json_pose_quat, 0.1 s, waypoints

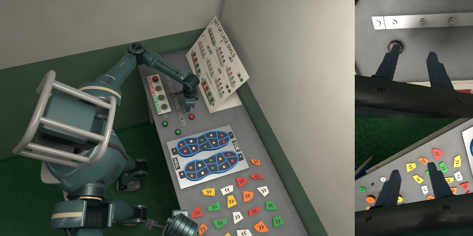R 350 -270 311, 0 0 -100, 0 100 0, 44. L 426 332 69, 0 1 -100, 0 100 1, 44. Base. Camera 317 -295 1156, 4 45 -89, 100 -4 3
{"right": {"position": [0.350, -0.270, 0.311], "rotation": [0.001, 0.000, 1.000, 0.001], "gripper": 0.044}, "left": {"position": [0.426, 0.332, 0.069], "rotation": [0.002, -0.002, -1.000, -0.006], "gripper": 0.044}, "base": [0.000, 0.000, 0.000]}

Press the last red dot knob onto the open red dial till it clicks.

{"right": {"rotation": [0.001, 0.001, 1.000, 0.000]}, "left": {"position": [0.451, 0.302, 0.056], "rotation": [0.000, 0.003, -1.000, -0.005]}}
